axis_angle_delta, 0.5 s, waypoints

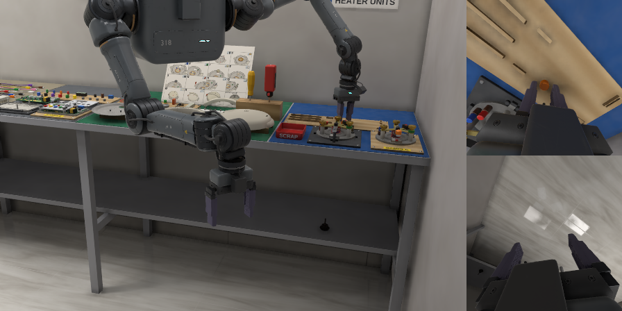R 587 -120 -2, 0 0 -100, 0 -100 0, 94. L 106 692 34, -1 -1 -100, 26 96 -1, 30. Base. Camera 1499 -656 531, -81 48 -34, 50 86 2

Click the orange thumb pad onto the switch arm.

right position: 0.0 0.0 0.0
left position: 0.0 0.0 -1.2; rotation: 0.98 -0.17 -0.14 0.1; gripper: 1.0
base: 0.0 0.0 0.0
